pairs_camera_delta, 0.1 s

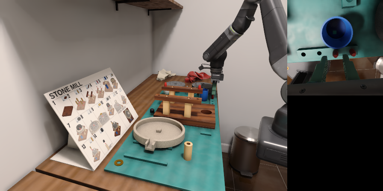R 429 -23 1130, 2 94 35, 32 -34 89, 30. Camera 1258, -2 -94 -35

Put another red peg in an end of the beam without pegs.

position x=-1 y=+8 z=+3
